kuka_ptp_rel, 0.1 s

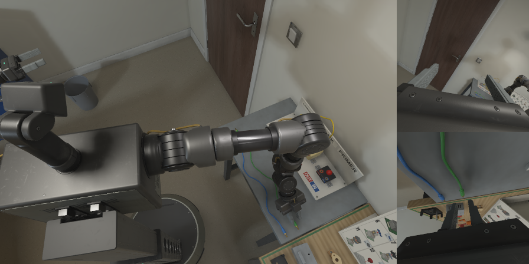R joints 17 92 -106 100 -40 -20 -101, -104 -674 55, -60 -22 -77, 35 -94 0, 25. L joints 44 51 -10 121 -53 9 -78, 535 207 518, 46 -88 -8, -83 -46 31, 110. Torso joints 904. Base. Camera -223 -325 1186, 46 -1 -89, -14 -99 -7

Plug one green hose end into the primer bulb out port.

R: PTP_REL {A1 0.02, A2 -0.31, A3 0.03, A4 -0.43, A5 -0.33, A6 0.27, A7 0.26}
